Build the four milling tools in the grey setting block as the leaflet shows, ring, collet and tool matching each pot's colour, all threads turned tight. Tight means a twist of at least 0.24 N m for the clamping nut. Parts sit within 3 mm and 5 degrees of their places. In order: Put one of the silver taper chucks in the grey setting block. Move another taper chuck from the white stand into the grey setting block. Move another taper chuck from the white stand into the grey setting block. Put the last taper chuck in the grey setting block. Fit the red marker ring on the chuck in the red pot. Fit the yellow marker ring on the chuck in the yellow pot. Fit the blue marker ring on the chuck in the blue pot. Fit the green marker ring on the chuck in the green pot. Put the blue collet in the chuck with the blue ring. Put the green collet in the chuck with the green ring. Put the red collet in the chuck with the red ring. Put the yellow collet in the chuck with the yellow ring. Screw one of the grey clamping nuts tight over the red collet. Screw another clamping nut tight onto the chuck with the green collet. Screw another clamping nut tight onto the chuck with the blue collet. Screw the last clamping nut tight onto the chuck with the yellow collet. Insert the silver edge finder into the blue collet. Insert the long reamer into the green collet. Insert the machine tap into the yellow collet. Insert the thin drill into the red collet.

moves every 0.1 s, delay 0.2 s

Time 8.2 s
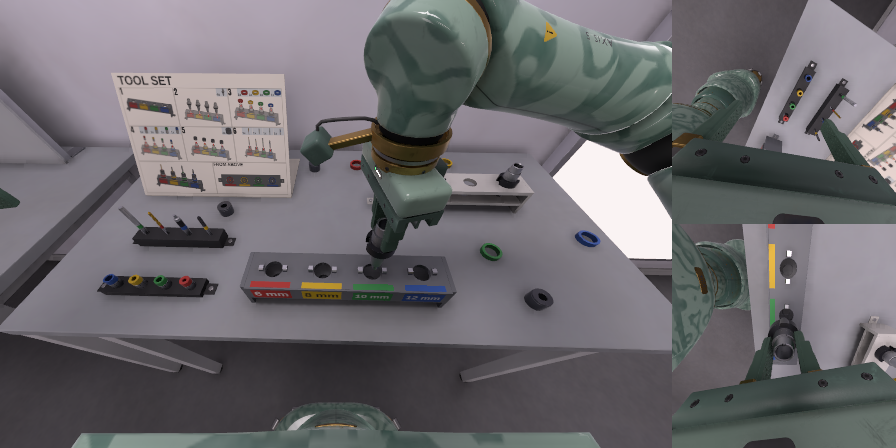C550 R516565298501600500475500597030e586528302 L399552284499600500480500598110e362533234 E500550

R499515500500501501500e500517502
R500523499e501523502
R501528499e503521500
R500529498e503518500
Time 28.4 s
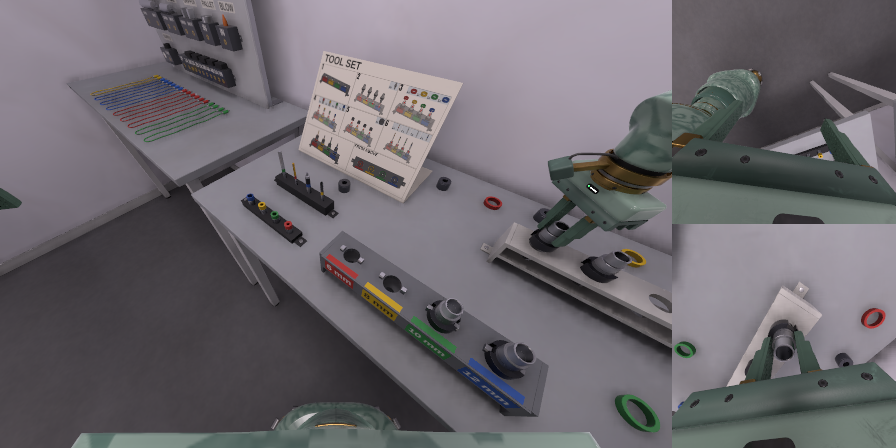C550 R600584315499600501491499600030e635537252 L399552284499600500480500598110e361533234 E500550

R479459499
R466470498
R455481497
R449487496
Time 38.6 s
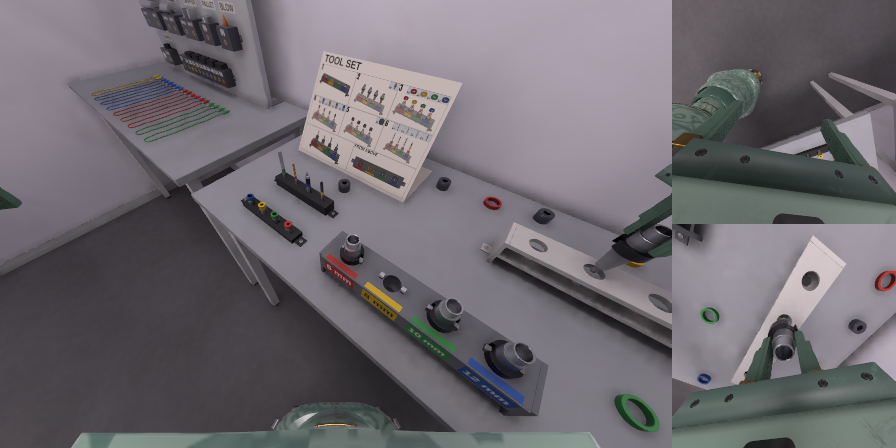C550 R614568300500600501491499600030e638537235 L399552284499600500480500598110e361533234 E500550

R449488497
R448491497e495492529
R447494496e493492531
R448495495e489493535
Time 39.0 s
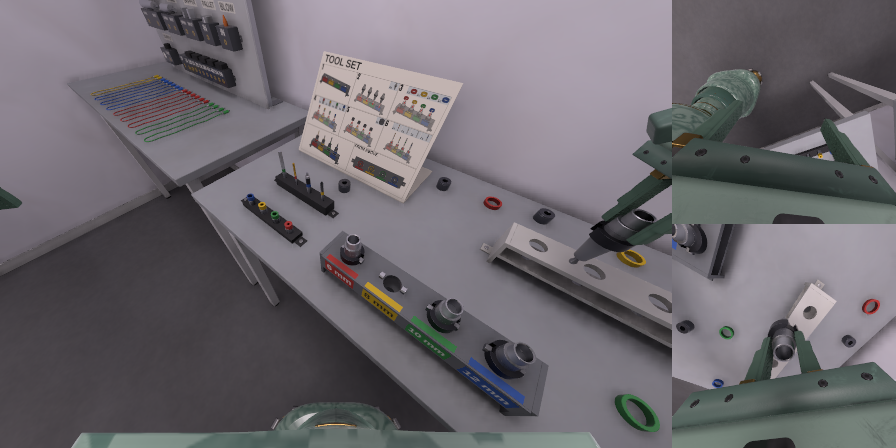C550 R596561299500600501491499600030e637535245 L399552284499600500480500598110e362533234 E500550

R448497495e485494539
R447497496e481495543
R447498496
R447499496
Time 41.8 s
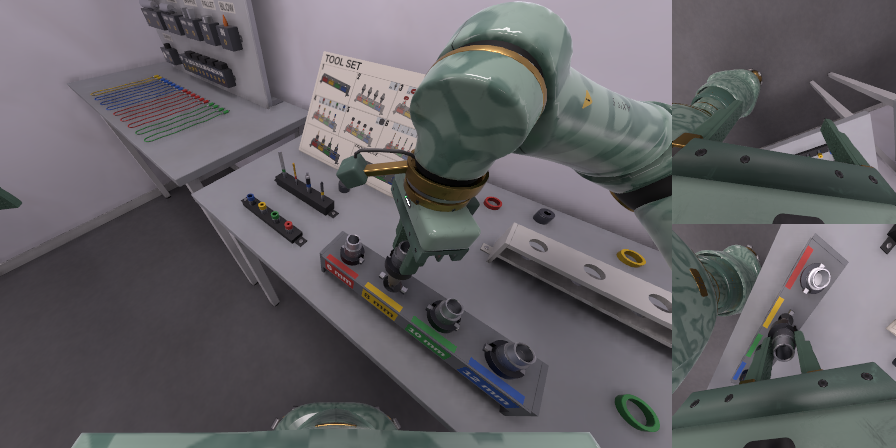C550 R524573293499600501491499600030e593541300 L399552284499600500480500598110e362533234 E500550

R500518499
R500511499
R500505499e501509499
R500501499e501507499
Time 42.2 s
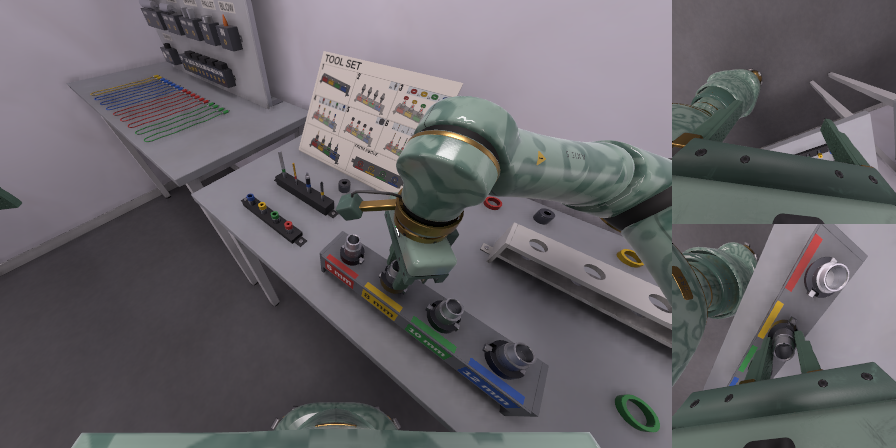C550 R524584293499600501491498600030e594548299 L399552284499600500480500598110e362533234 E500550

R501500500e502503499
R502501501e504501499
R502503501
R501504500
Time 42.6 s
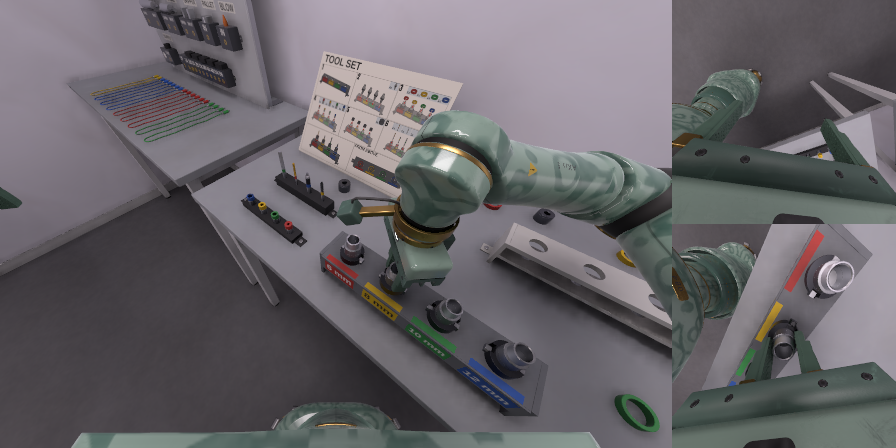C550 R524586293499600501491499600030e594550299 L399552284499600500480500598110e362533234 E500550

R500502500500500500500
hold
hold
R500500499
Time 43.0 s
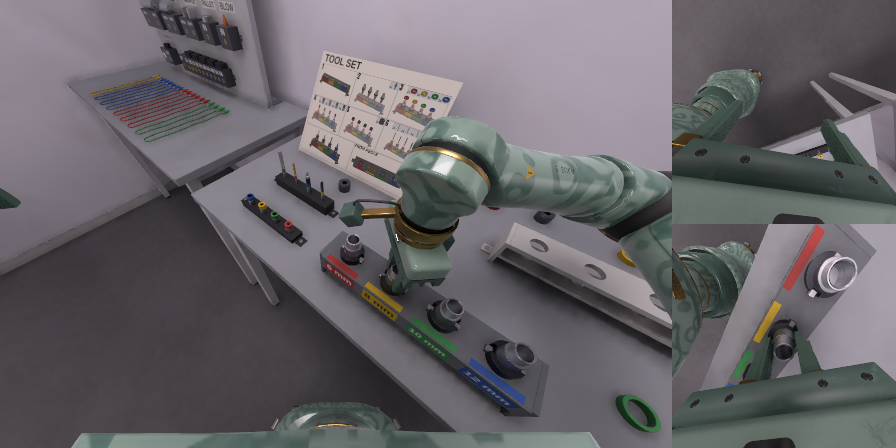C550 R525587294498600501491499600030e595551298 L399552284499600500480500598110e362533234 E500550

R500501499500500500522
hold
hold
hold
hold
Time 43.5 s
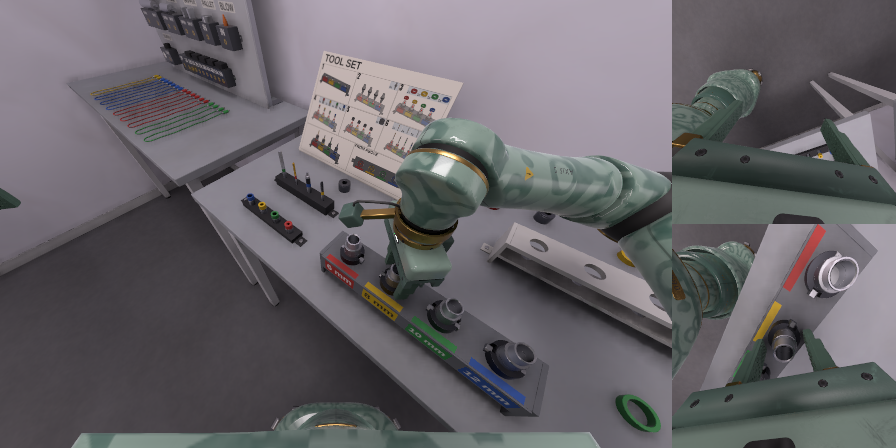C550 R525588294498600501491499600052e595551298 L399552284499600500480500598110e362533234 E500550

hold
R500490500
R501480501500500500510
R507472506
R516470513
R529480523500501500500
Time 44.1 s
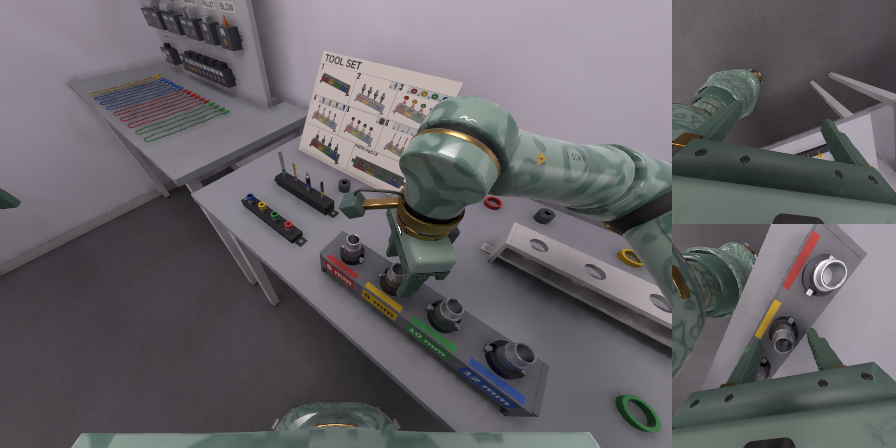C550 R525582294498600501491499600062e595548299 L399552284499600500480500598110e362533234 E500550

R539493531500502500500
R543502534
R543504535500501499500
R543507535501502499500
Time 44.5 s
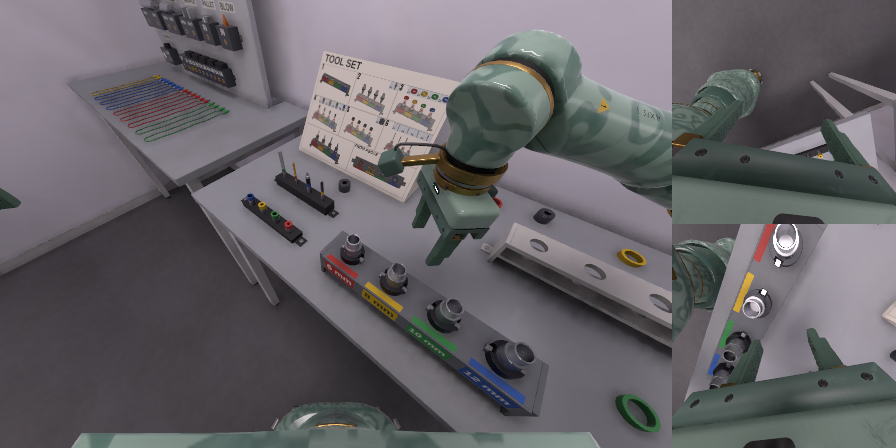C550 R538576305498600500493500600062e605541293 L399552284499600500480500598110e362533234 E500550

R543509534
R543510534500501499500e514502485
R543510535500501499500e511503488
R542512534501502499500
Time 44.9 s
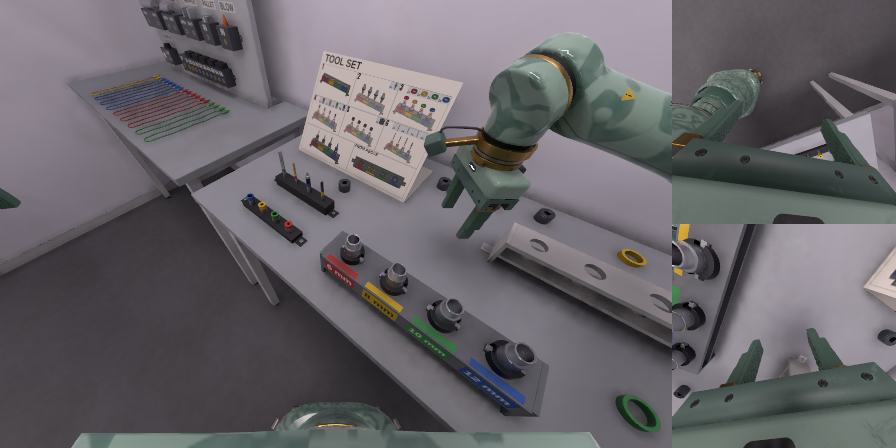C550 R553578318498600500494499600062e616540284 L399552284499600500480500598110e362533234 E500550

R542513533
R543514533501501499500
R542515533500501499500
R541516534500502499500
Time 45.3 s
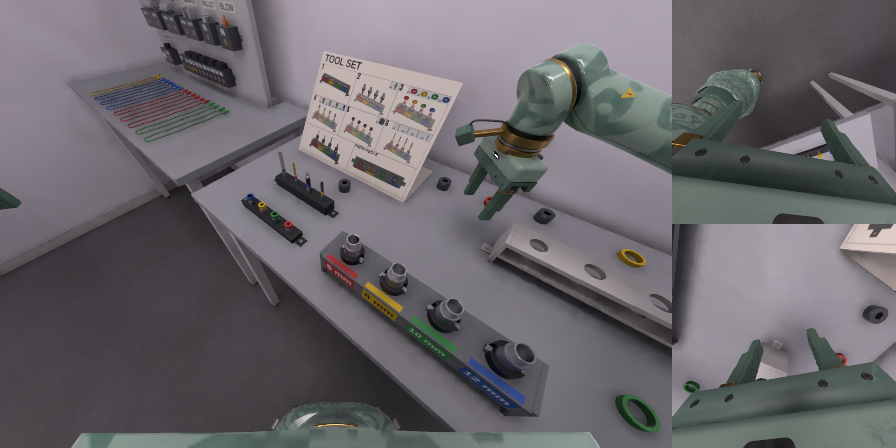C550 R573583335498600500497499600062e620541280 L399552284499600500480500598110e362533234 E500550

R540516534
R540518532501501499500
R540520531501501499500
R536521529
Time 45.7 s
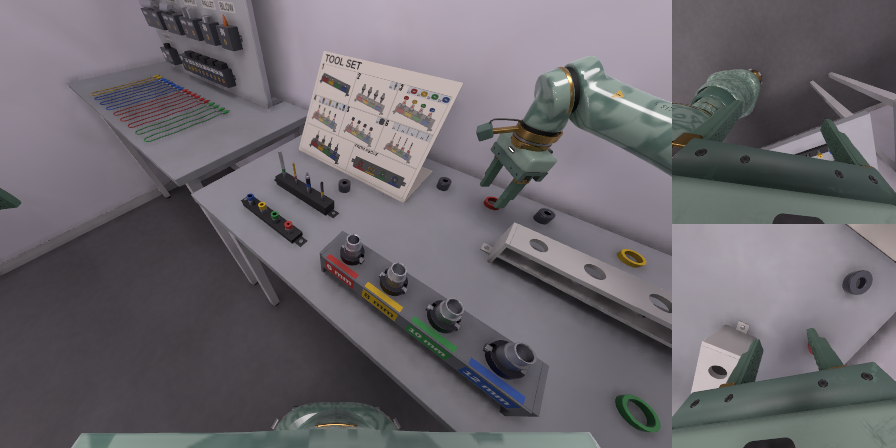C550 R591590349498600500499500600062e618541282 L399552284499600500480500598110e362533234 E500550

R531522525501501499500
R521521517501501498500
R512517510
R505510505
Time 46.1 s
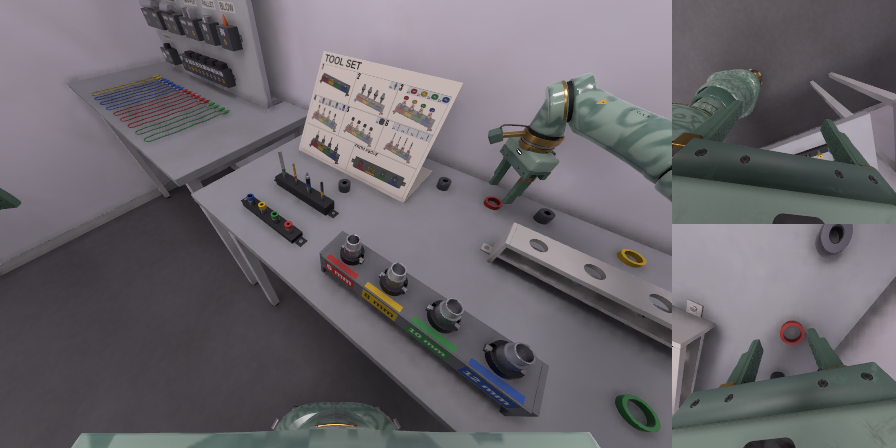C550 R605599361498600500501500600062e612544288 L399552284499600500480500598110e362533234 E500550

hold
hold
hold
hold
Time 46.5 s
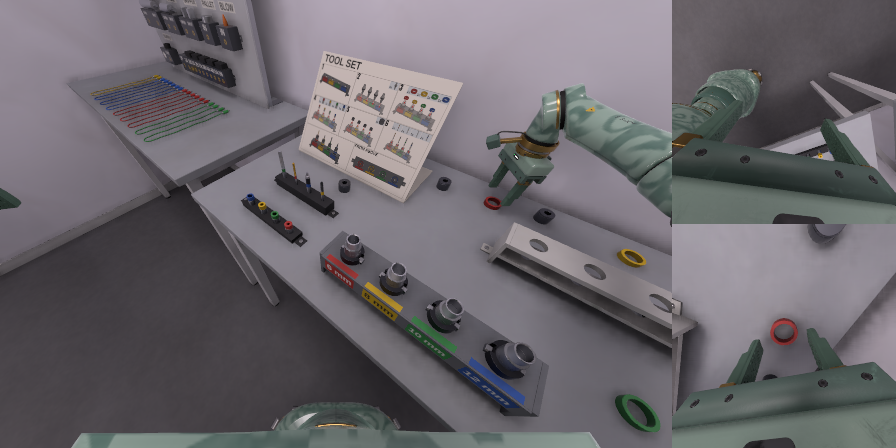C550 R607602363499600501501499600062e609546290 L399552284499600500480500598110e362533234 E500550

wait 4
R500506500
R500513500
R500517500
R500516500
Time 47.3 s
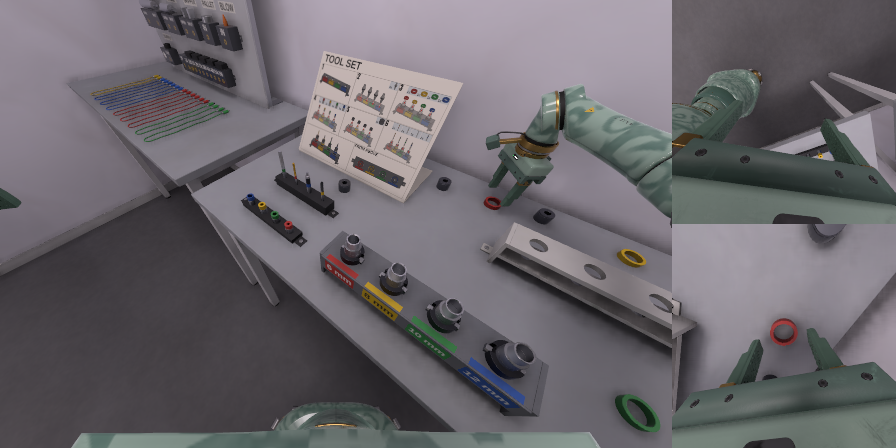C550 R607602363499600501501499600062e609546290 L399552284499600500480500598110e362533234 E500550

R500510500
R500505499
hold
hold
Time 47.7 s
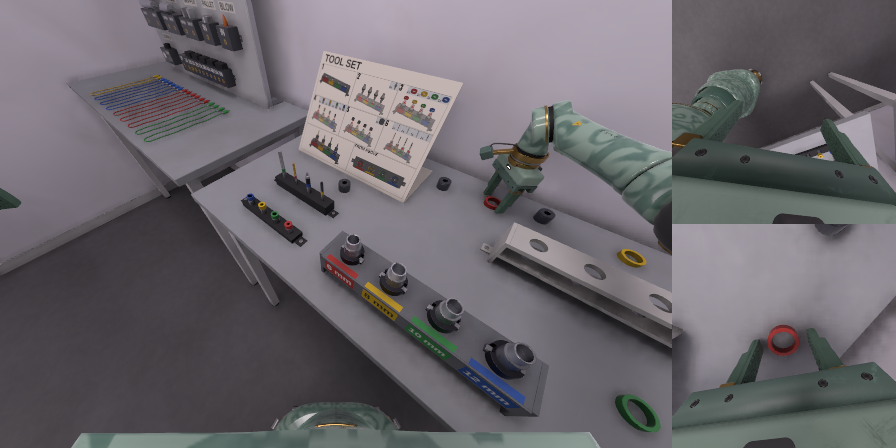C550 R607609363499600501501499600062e607550291 L399552284499600500480500598110e362533234 E500550

hold
R500499500500500501460
R500499500500500501460
R500500500500500500460
R500500500500500500490
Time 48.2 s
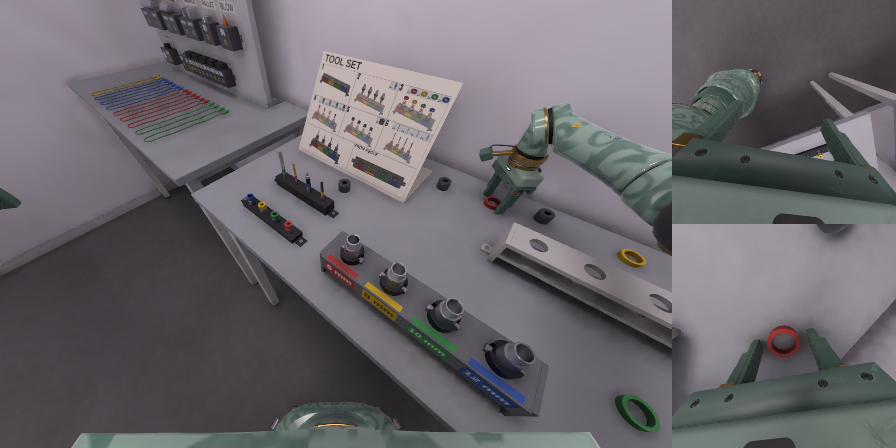C550 R607610363499600501501499600062e608550291 L399552284499600500480500598110e362533234 E500550

R500499499500501500490
R500499499500501500490
hold
hold
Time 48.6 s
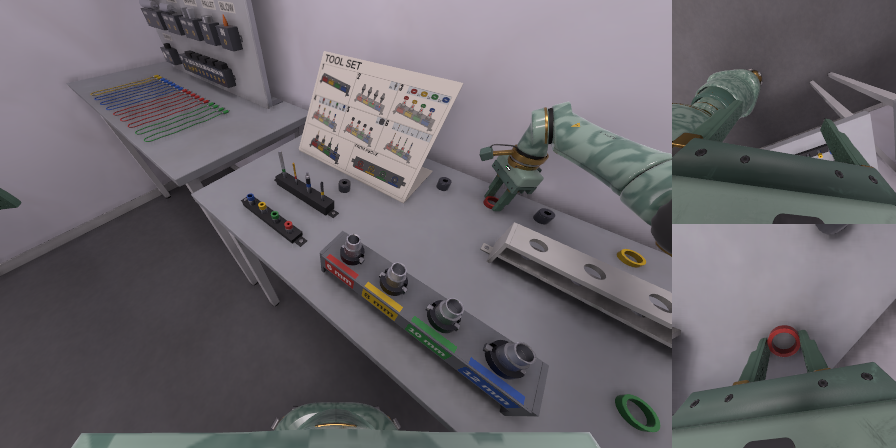C550 R607610363498600501501499600041e607550291 L399552284499600500480500598110e362533234 E500550

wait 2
R498492499
R494483497501500500500
R484476492
R474474485501500500500
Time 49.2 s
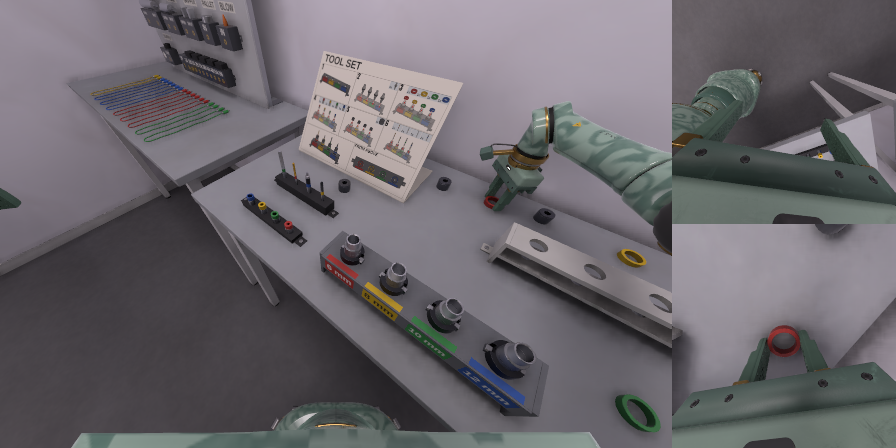C550 R607609363498600501502499600041e608549290 L399552284499600500480500598110e362533234 E500550

R465475481501500500500
R461478479501500501500e511497490
R458479478501500501500
R458480477501500501500
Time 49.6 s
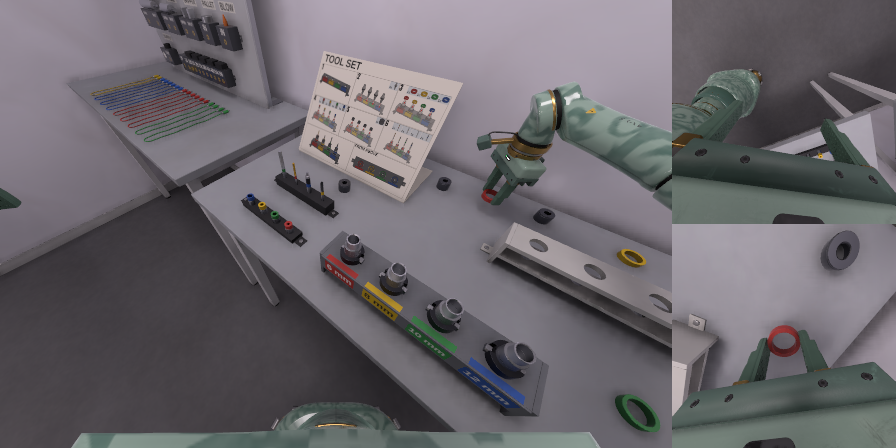C550 R597599358499600503501497600041e614545286 L399552284499600500480500598110e362533234 E500550

R458480477501500500500
R457482477501500500500
R457483477
R456483477501500501500
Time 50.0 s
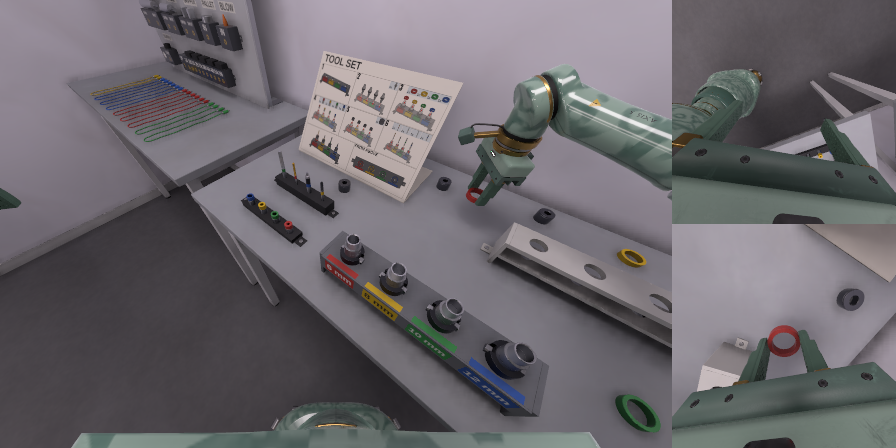C550 R581591349499600506501494600041e617543283 L399552284499600500480500598110e362533234 E500550

R456484477501500501500
R456485476501500501500
R456486477501500500500
R456486477501500500500
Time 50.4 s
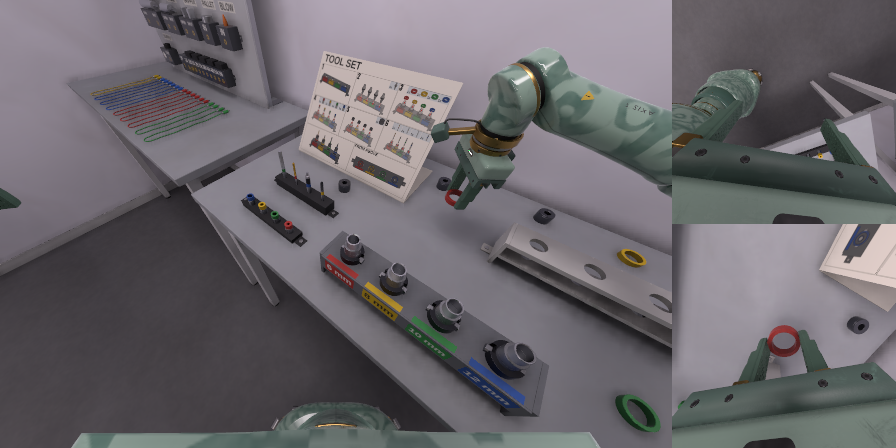C550 R561583338499600508501492600041e614542286 L399552284499600500480500598110e362533234 E500550

R456487476e478499517
R456487476501499501500e475500518
R456488476502499501500
R455489476502500500500
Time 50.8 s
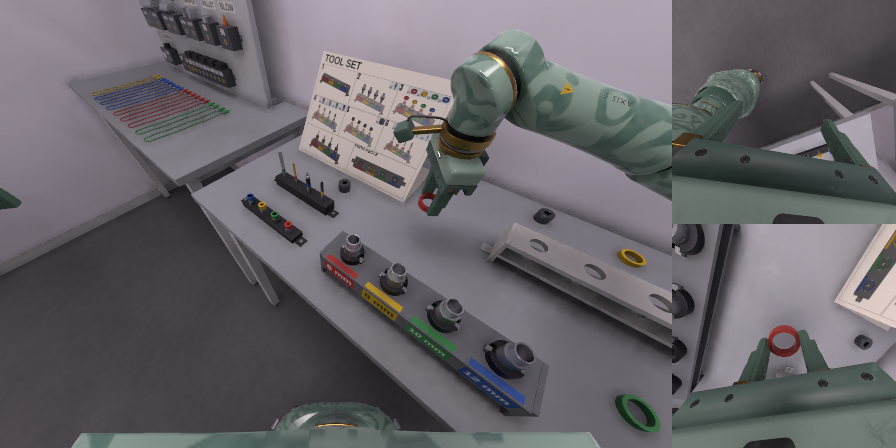C550 R545578329500600510502490600041e606540292 L399552284499600500480500598110e362533234 E500550

R455490476
R456493476501500500500
R458496477
R464500480501500501500
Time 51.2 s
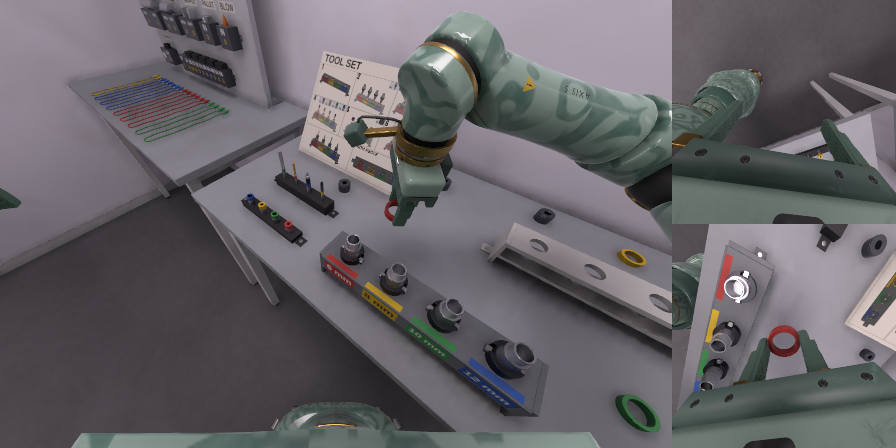C550 R524573317500599512501488599041e593538300 L399552284499600500480500598110e362533234 E500550

R473504485501500501500
R484508491
R493506496e495500501
hold
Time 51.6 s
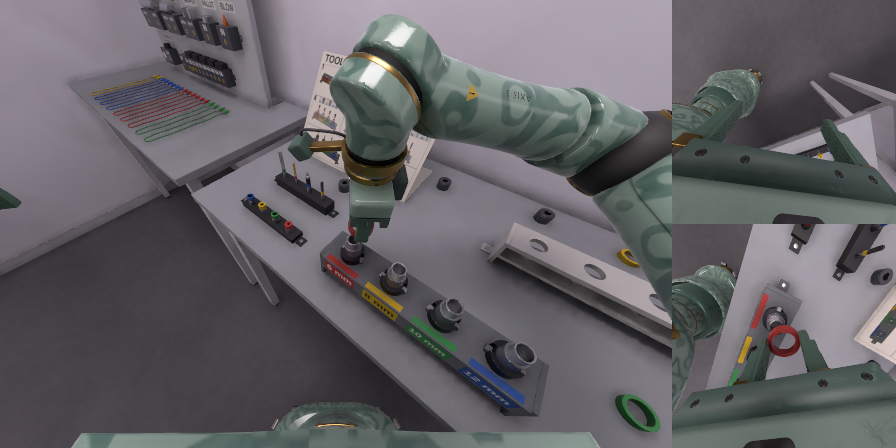C550 R510573310500599514501486599041e579537305 L399552284499600500480500598110e362533234 E500550

hold
hold
R501505499
R502512499500500499500
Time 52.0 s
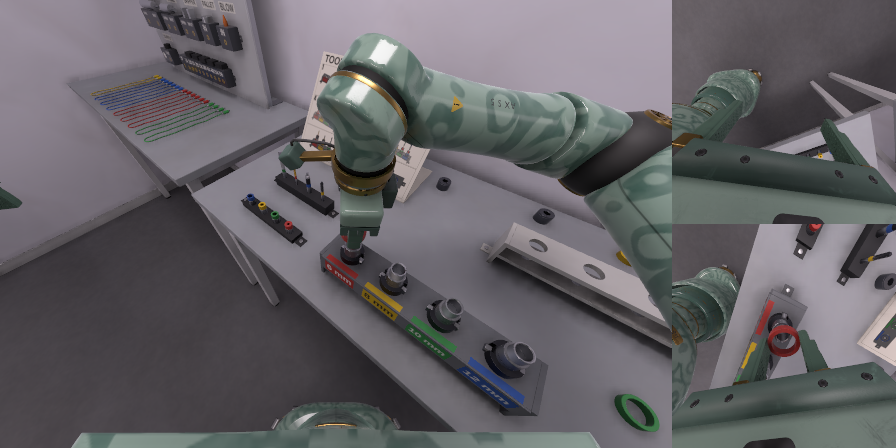C550 R507575308499599514501486599041e577537306 L399552284499600500480500598110e362533234 E500550

R501515499
R500516499
R500512499
R501508500
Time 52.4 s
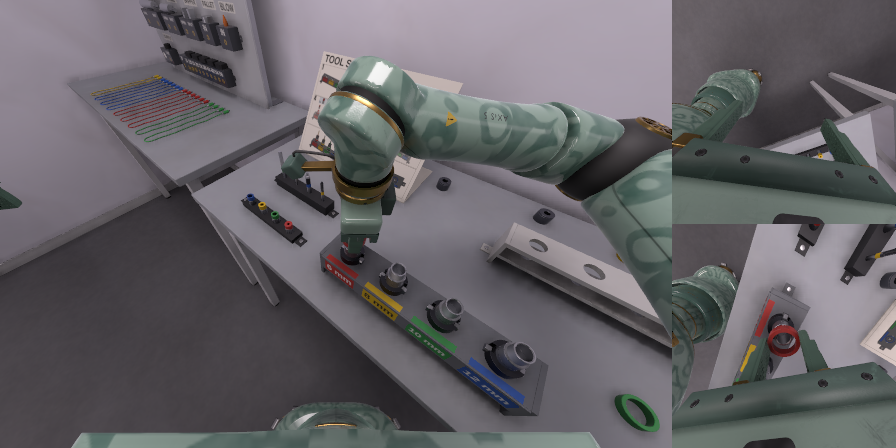C550 R507579308500599514501486599041e577540305 L399552284499600500480500598110e362533234 E500550

hold
R500501501
R500500501
R500501501
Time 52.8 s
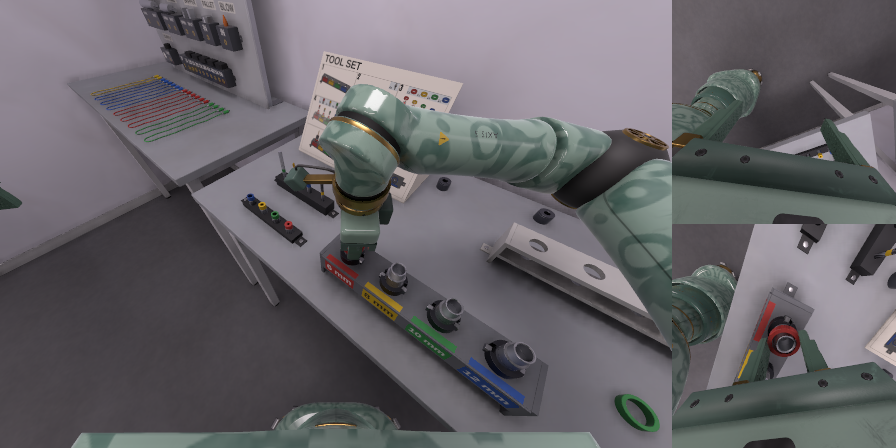C550 R507583308500599514501486599041e578542305 L399552284499600500480500598110e362533234 E500550

R500501501497500500500
R500502500493500500500
R500503500491500501500
R500505499492500501500
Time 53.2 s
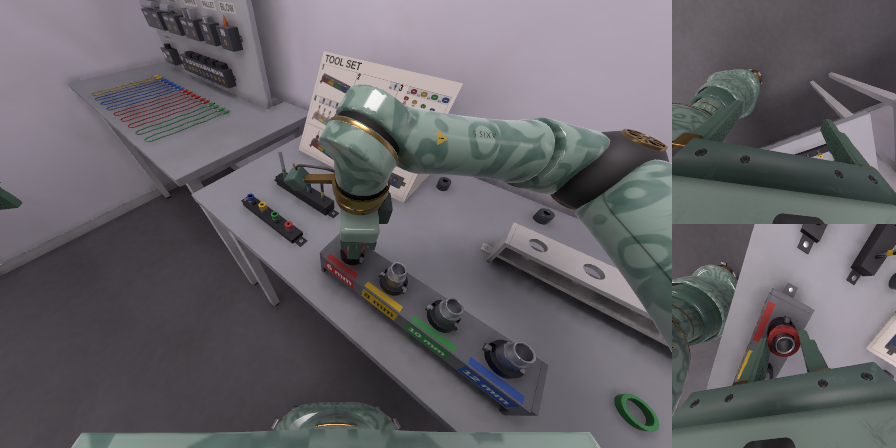C550 R507583309500599512501488599041e578543306 L399552284499600500480500598110e362533234 E500550

R501507499
R501509499
R500507500
R500505500
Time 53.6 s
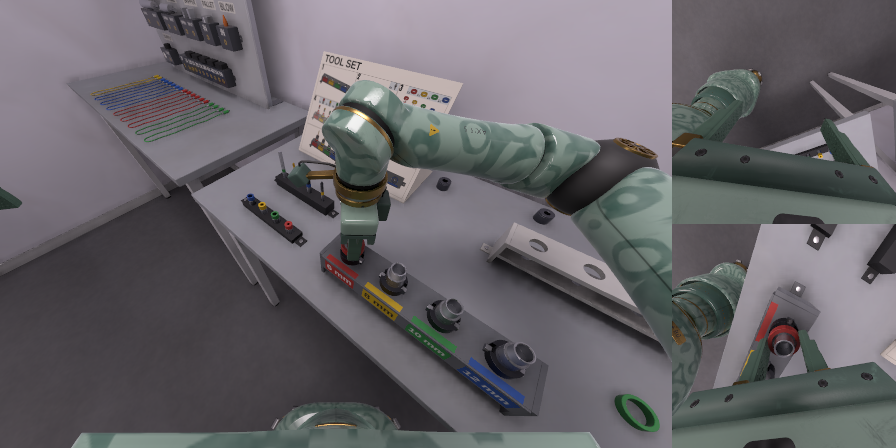C550 R507586308500600501501499600041e578545305 L399552284499600500480500598110e362533234 E500550

hold
hold
hold
hold
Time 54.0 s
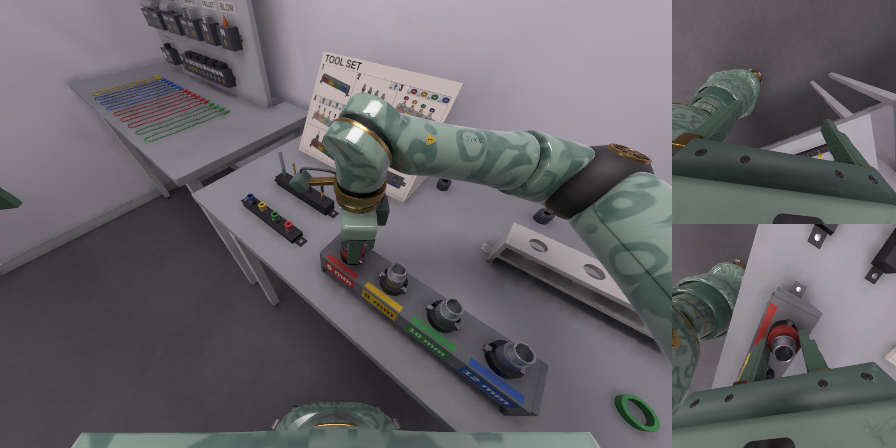C550 R507588308500600501501499600041e578547305 L399552284499600500480500598110e362533234 E500550

R500501499499500499521
hold
R500500500500500500500
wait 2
R500500499
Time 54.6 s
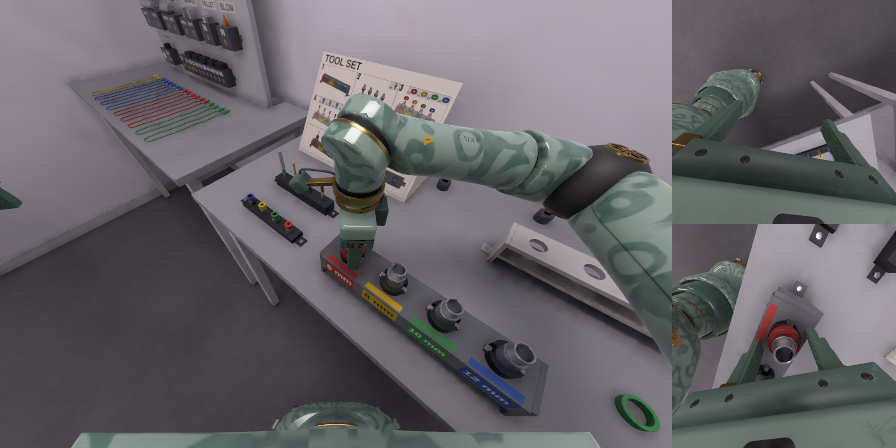C550 R507588308500600500501500600062e578547305 L399552284499600500480500598110e362533234 E500550

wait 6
R501499499
hold
hold
R500500500
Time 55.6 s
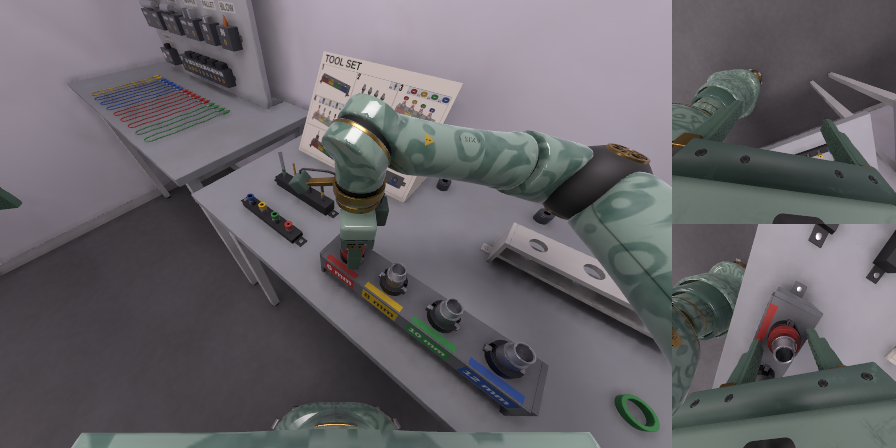C550 R507588308500600500501500600062e578547305 L399552284499600500480500598110e362533234 E500550

E498500
E481498
E452494
E419490
E397488
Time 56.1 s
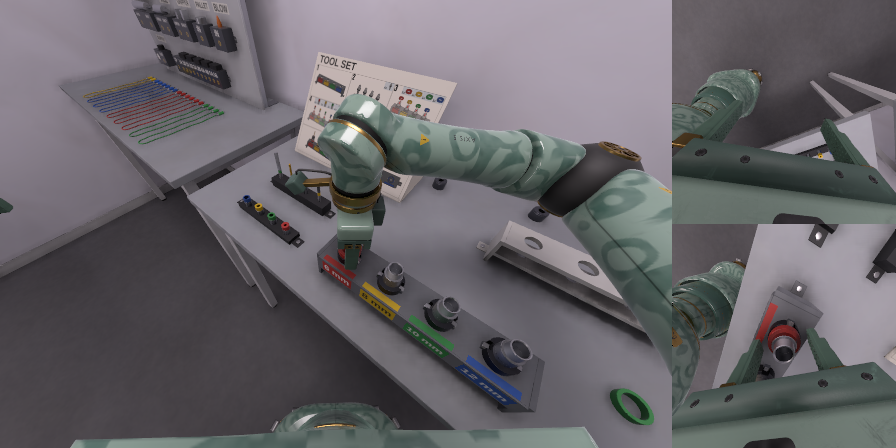C549 R504588309500600501497499600062e575547308 L397552280499600500476500597110e362533229 E498550

E393488
E410490
E442493
hold
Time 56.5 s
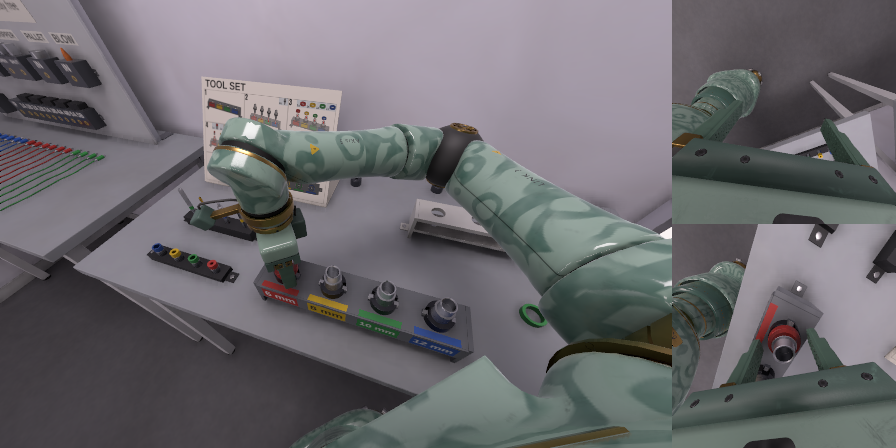C547 R477589305500600500463499593062e543548329 L386553241499600500444500583110e371534180 E477547

hold
hold
hold
hold
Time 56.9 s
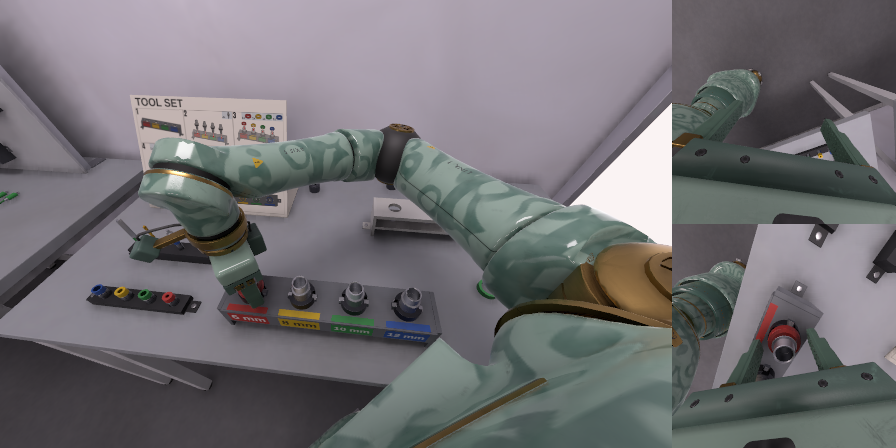C546 R462590298500600500445499583062e523548335 L386554218499600499428500570110e384535155 E466546

hold
R501490500
R502480500e500491501
R506472505500501500500
R514470511500502500500
R526477520500504500500
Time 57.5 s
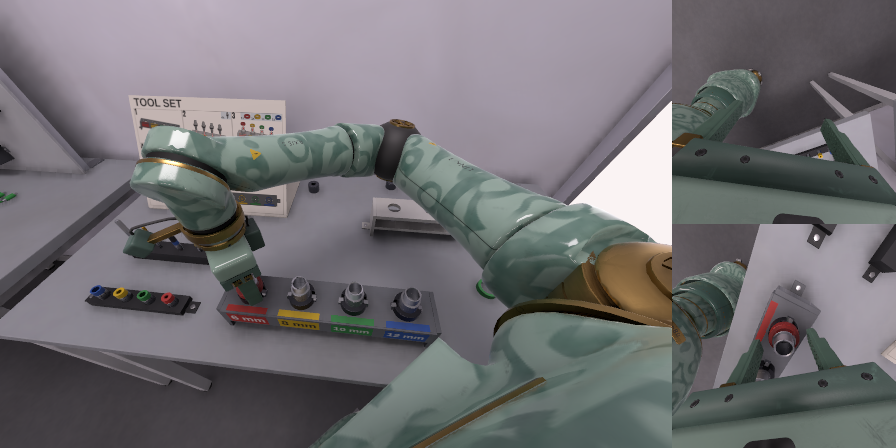C546 R463586298500600500445499583062e523546336 L386554218499600499428500570110e384535155 E466546

R537488528500505500500
R542495533500505500500
R542499532500505500500e552501506
R542501532500506499500e552503502
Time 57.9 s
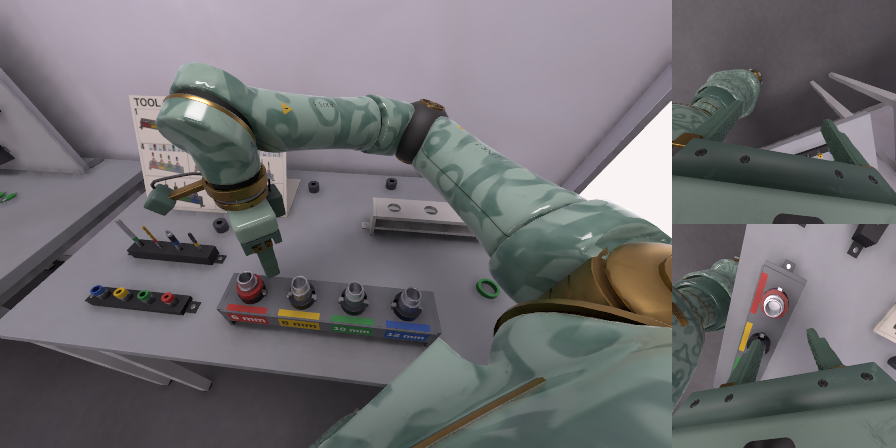C546 R473576307499600501449499586062e535540339 L386554218499600499428500570110e384535155 E466546

R543502533500506499500
R542502533500505499500
R543503533500505499500
R543504532501506500500
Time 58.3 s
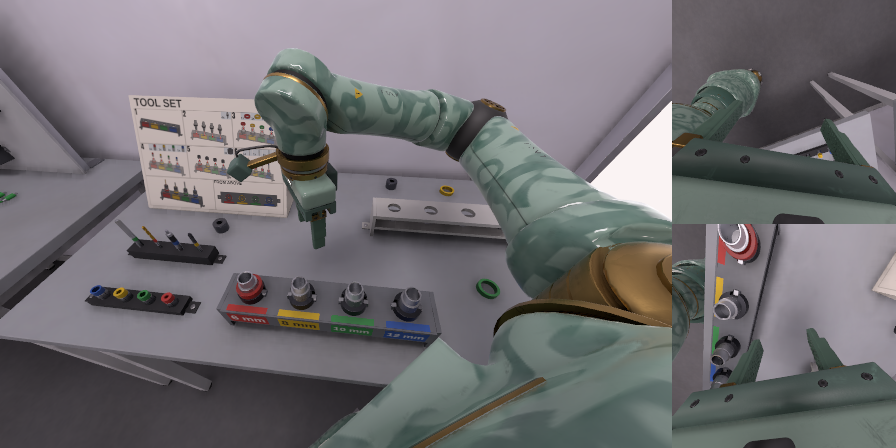C546 R488576319499600500455499589062e558541341 L386554218499600500428500570110e384535155 E466546

R542505532501506500500
R542505532500506499500
R543505533500505499500
R542506533501505499500
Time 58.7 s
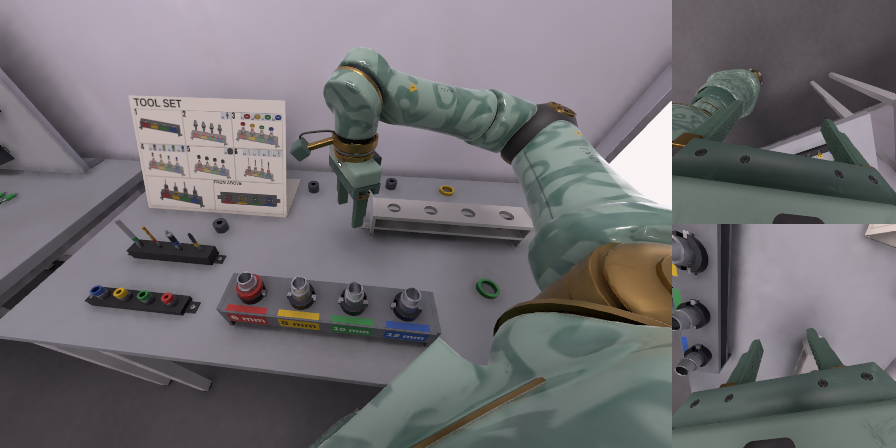C546 R508578334498600501464499593062e579540336 L386554218499600499428500570110e384535155 E466546

R542506532501506499500
R542507532500506500500
R542508532500506500500
R542508531501505499500
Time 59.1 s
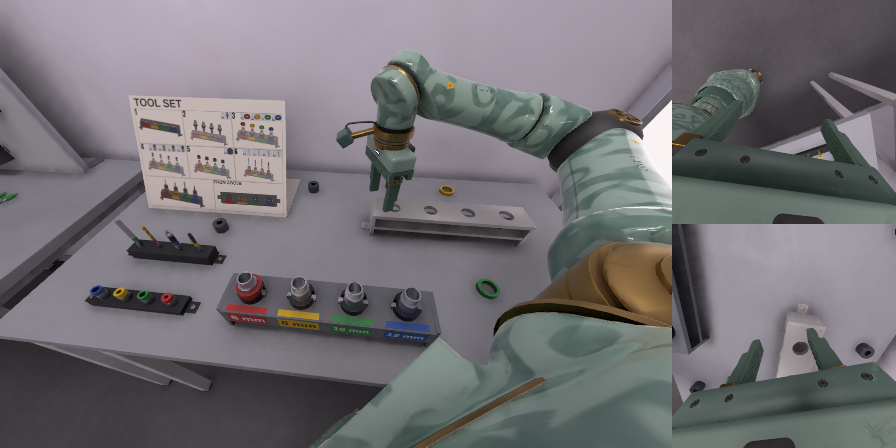C546 R523580347499600500470499595062e594540328 L386554218499600499428500570110e384535155 E466546

R542508532501505499500
R542509532500506500500
R541510531500506500500
R541510531501505499500
